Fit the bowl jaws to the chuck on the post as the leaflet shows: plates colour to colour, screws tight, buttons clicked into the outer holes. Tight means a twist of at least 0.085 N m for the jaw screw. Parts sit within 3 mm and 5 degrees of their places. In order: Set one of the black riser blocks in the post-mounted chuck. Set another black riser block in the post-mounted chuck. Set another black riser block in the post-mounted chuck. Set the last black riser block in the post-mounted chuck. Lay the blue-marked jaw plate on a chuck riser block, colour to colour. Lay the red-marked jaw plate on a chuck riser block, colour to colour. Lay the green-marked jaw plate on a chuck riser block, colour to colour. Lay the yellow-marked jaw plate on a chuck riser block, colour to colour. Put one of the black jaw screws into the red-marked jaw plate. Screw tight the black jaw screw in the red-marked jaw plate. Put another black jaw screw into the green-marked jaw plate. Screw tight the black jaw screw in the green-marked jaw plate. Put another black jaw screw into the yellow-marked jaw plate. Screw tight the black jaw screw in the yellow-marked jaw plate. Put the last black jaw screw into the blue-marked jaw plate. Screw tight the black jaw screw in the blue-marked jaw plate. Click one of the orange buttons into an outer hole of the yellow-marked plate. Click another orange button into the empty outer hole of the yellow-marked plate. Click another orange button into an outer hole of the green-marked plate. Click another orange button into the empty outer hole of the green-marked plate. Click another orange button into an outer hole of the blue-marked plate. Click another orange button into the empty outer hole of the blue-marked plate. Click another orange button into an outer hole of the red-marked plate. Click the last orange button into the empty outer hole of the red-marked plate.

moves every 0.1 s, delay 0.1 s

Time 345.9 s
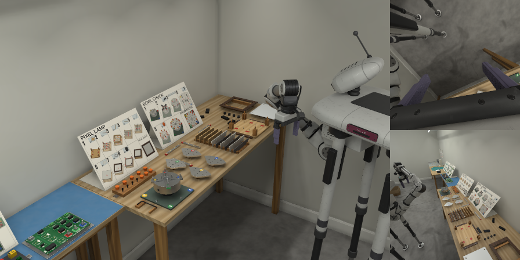C527 R594717651500600500422500438110e594701730

hold
B503500499
B509499497
B519497495
B530496492
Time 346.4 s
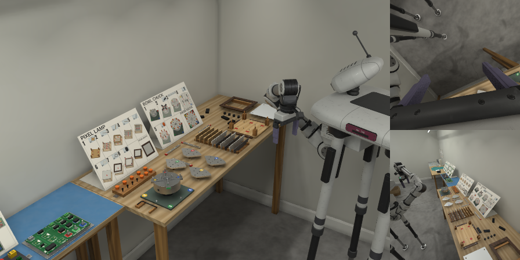C527 R592717654499600501421500438110e593701734

B539495490
B547493487
B554492486
B561491484
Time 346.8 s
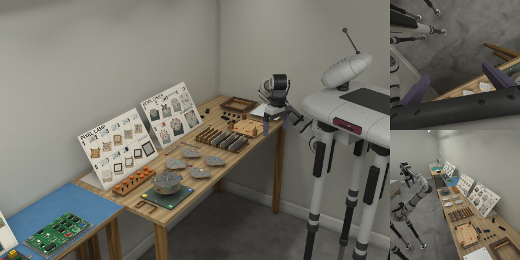C527 R583717674500600501419500441110e586701754

B566491482
B569490481
B571490481
B572489481
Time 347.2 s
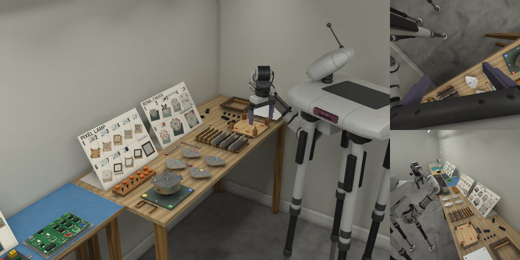C527 R570717705500600500416500445110e578701784

B572489481
B569490481
B565491482
B561491483
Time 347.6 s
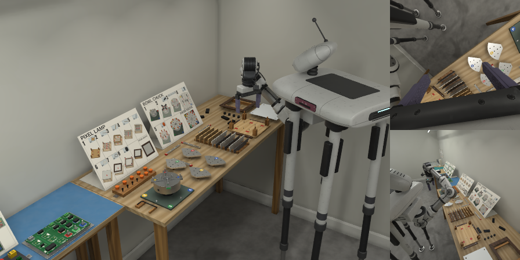C527 R559717738500600500413500450110e571701816

B555492485
B548493487
B539495490
B530496492
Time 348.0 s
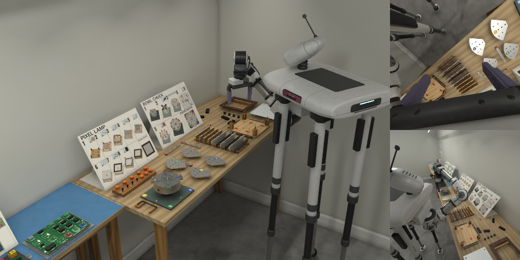C527 R552717761500600500412500453110e567701839

B520497494
B511498497
hold
hold
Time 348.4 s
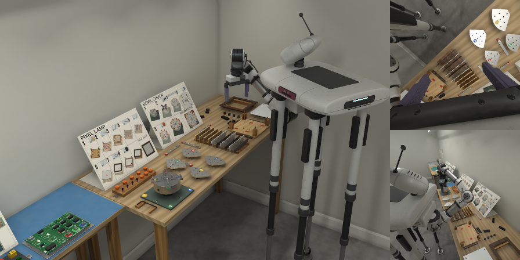C527 R550717767500600500411500454110e566701845

hold
hold
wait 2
R499500501500500500481
R495503508500501500500
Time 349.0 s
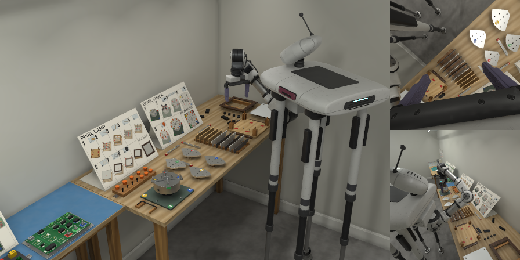C527 R551717767500600500411500454110e566701845

R490506517500502500460
R485509529500503500460
R482511538500505500460e514512527
R481514548500506500500e523512533
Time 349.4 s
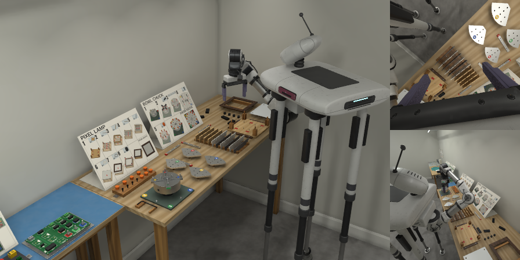C527 R546720775500600500410500457110e569706853

R481516556500506500460e528514536
R482517561500507500460e531516536
R483518563500507500461e533515533
R486518563501507500500e533516530
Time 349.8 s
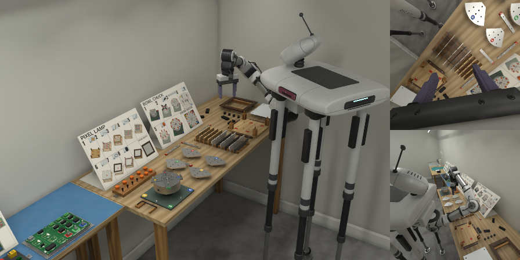C527 R538726798500600500406500466070e581712867

R487518564501507500500e534513526
R487518564501507500500e539505521
R488517564500507501500e541499516
R489517564500507501500e536500512
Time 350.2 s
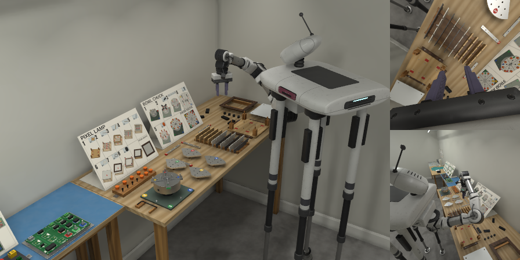C527 R532734825500600500403500475040e596716877

R489518564501507500500e525507511
R488519563501506500500e516513510
R488518563501506500500e516504506
R488518564500507500500e513501503
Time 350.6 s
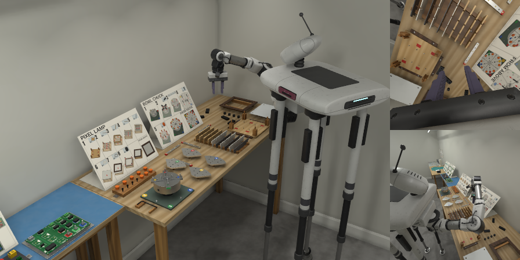C527 R527741851500600500401500484040e605719881

R488517564501507500500
R487519563501507500500
R487519563500507500500
R487519562500507500500
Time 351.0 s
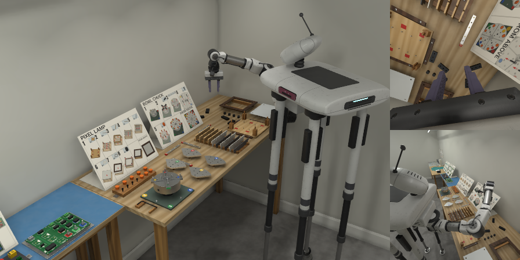C527 R522748877500600500400500495040e605722882

R487519562501507500500
R487521561501507500500
R488525559501506501500
R489532551501505501500
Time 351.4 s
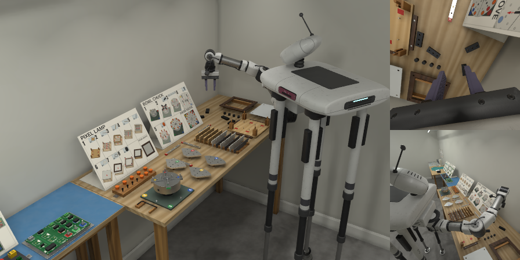C527 R517756903500600499400501505040e598727882

R490539542501505500500
R492547530
R494551520501502500500
R496548510
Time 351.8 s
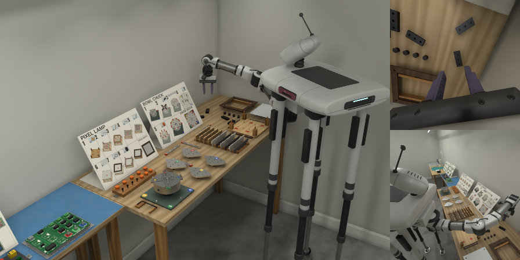C527 R514773920500600500401500510040e593736883

R497541504
R498531500
R499522500
R500511500
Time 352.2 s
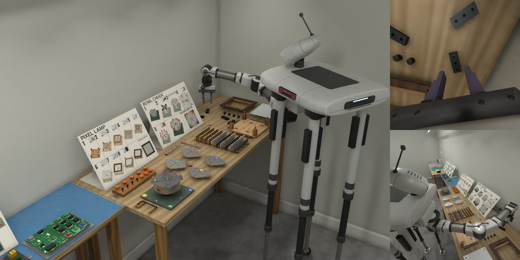C527 R513789922500600500401500511040e594743884

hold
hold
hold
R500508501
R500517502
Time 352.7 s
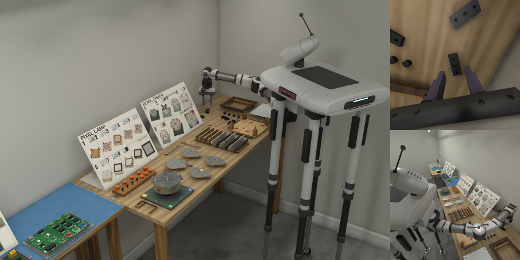C527 R513791922500600500401500511040e594744884

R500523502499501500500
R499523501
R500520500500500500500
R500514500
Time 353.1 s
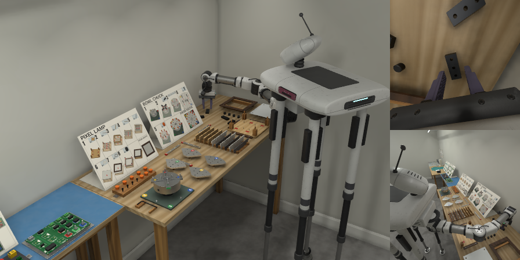C527 R513800922500600499401500512040e594748885

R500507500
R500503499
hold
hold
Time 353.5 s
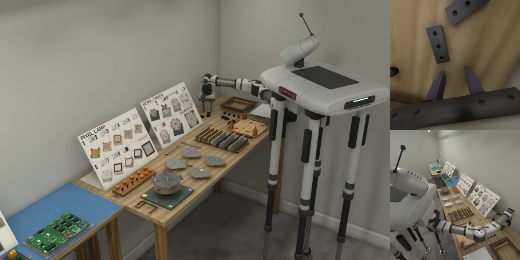C527 R513803922500600500401500511040e595749885

R500489500
R500479500
R500471499
R500472497
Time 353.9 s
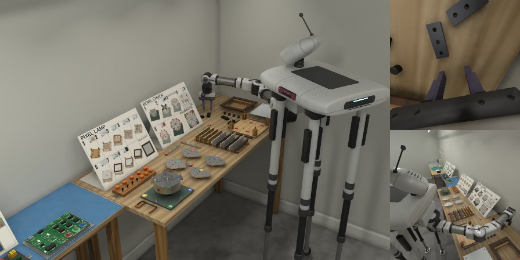C527 R513797922500600500401500511040e594746885

R501479490
R501488482500501500500
R503495473500502500500
R503499467
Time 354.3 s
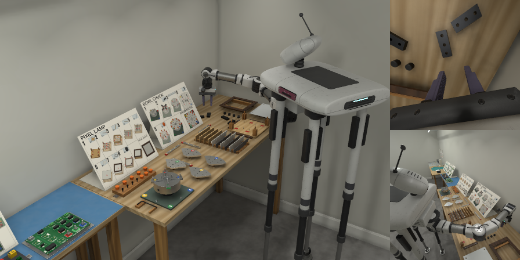C527 R514790917500600500401500512040e598743885

R503500471
R502500478499501500500
R501500488
hold
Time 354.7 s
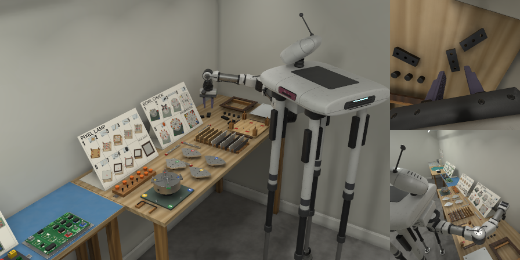C527 R515790906500600500401500514040e602742887

R500500500
hold
R500501500
R500509500
R500518500
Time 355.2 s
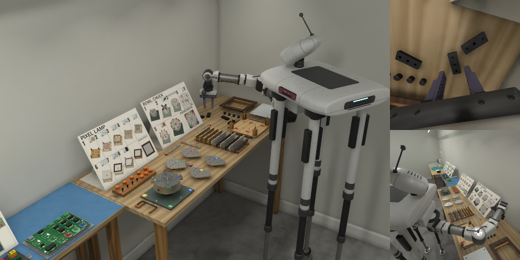C527 R515790906500600499401500514040e602742887

R501525500
R501526500501500500500
R501522500
R500516500
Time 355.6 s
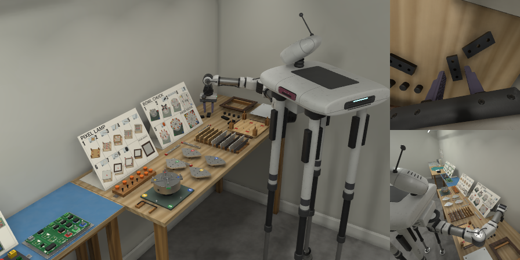C527 R515800906500600500401500514040e603748887

R500508500
R500503500
hold
hold
R500500500500500500460
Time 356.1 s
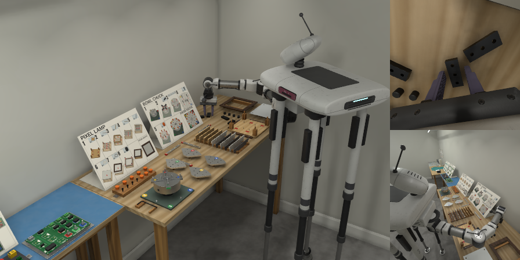C527 R515803906500600500401500514040e603749887

hold
hold
hold
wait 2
R499494500
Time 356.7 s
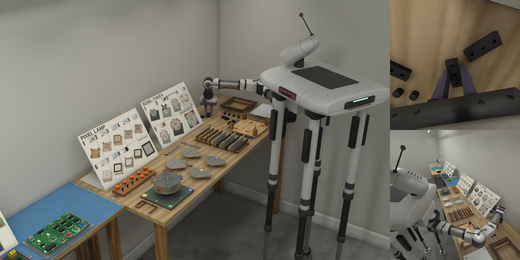C527 R515803906500600500401500514024e603749887

R499485501
R500472501
R501460500
R500451499
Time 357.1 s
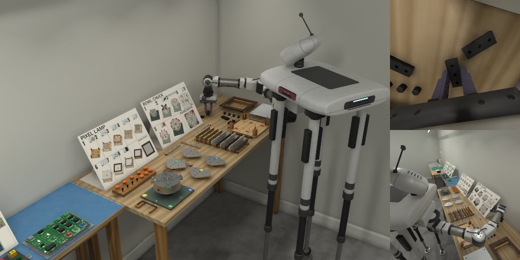C527 R515795906500600500401500514024e602744887

R499446497
R497446492
R494450484500501500500
R490458473
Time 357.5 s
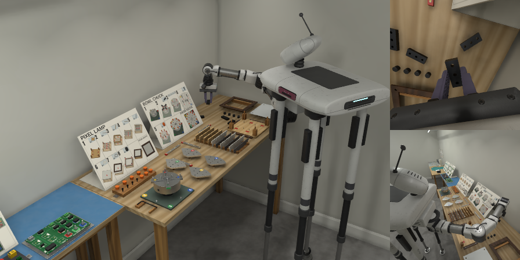C527 R514774903500600500401500514024e600733884

R487468464500502500500
R484478455500503500500
R482488450500503500500
R481494447499503500500
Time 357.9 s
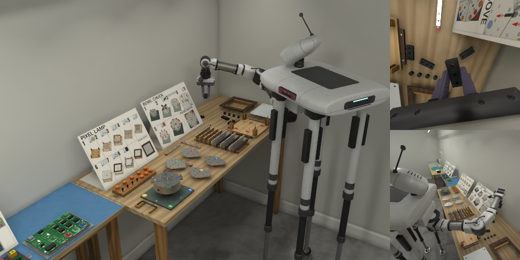C527 R509762888500600501402500517024e594727881

R481498447499503500500e482500493
R482499446500503501500
R481500446500502500500
R481499446500502500500
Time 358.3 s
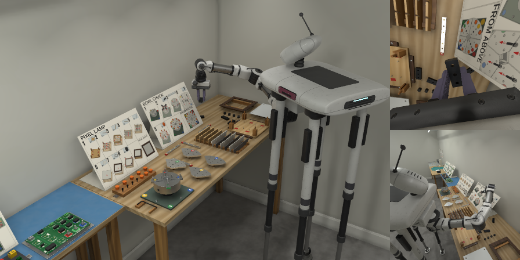C527 R502761865500600500402500521024e586726877

R481500446500503500500
R481500446500503501500
R481499446500503500500
R482499446500503500500
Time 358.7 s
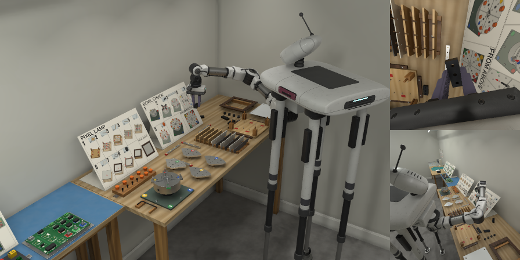C527 R494761843500600500403499525024e575724870

R482500447500503500500
R483500450499503501500
R484499456
R488499465500502500500
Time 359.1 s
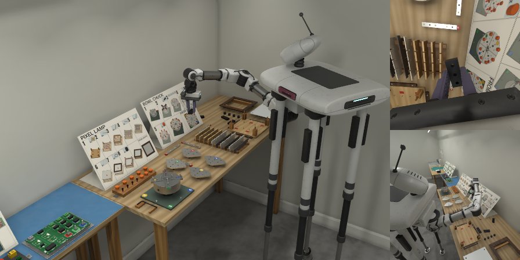C527 R487761822500600500404500529024e564723860

R491500475
R495500485
R497500493
hold
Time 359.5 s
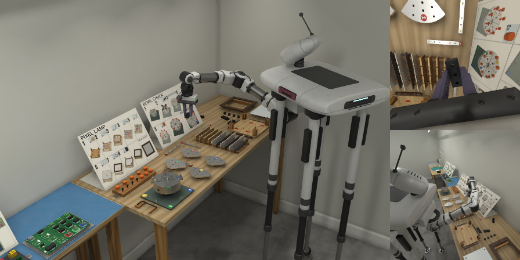C527 R484761813500600500405500531024e560722855

R500499500
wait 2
B499500501
B498504507
B495510520
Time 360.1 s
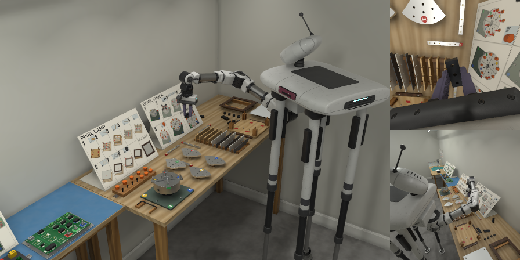C527 R483761812500600500405500530024e559722854

B491517536
B486523550
B483528560
B481531568
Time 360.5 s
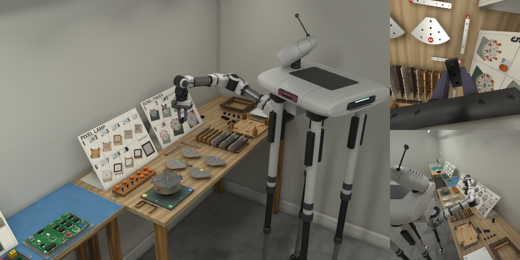C527 R473761786500600500402500520024e540722833

B479533573
R500500500 B479534575
B479533573
B481531567
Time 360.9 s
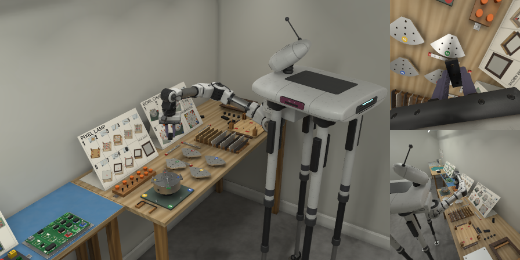C527 R461761740500600500400500501024e522722803

B483527559
B487522548
B491515535
B495509520
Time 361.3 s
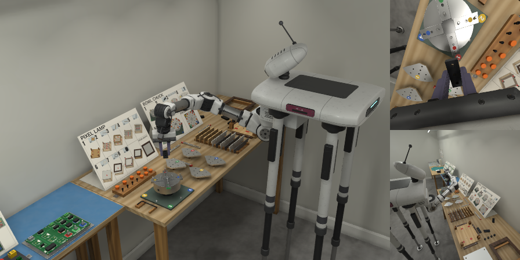C527 R459761692500600501402500483024e506722764

hold
hold
hold
hold
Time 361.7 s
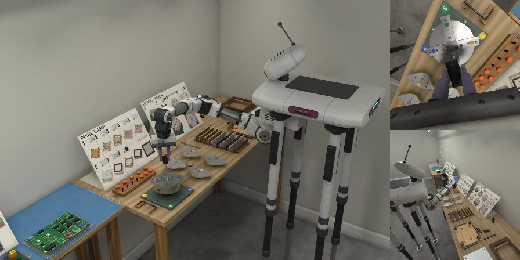C527 R459761687500600500402500481024e505722761

hold
R499508502
R498517504500501500500
R498522504
